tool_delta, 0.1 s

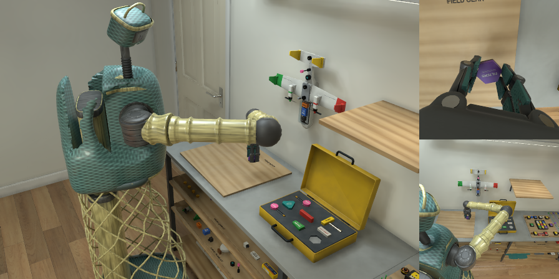R 214 1057 1820, 1 100 1, 16 0 -99, 44. Base. Camera 1188, -1 46 89, 100 2 0

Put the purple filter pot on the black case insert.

R510555500499499502490 B500500500
